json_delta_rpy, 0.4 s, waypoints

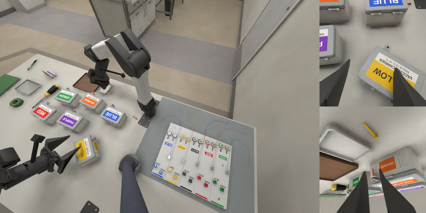R 392 -295 76, 33 49 -81, -87 50 -5, 22. L 270 37 108, -4 -70 -71, -98 18 -12, 75. Camera -130 -58 627, 22 -43 -88, -89 -46 0

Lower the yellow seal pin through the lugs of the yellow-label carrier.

{"right": {"position": {"x": -18.2, "y": -19.2, "z": -44.3}, "rotation": {"roll": 3.7, "pitch": 0.4, "yaw": 24.2}}, "left": {"position": {"x": -0.2, "y": -0.2, "z": 0.1}}}
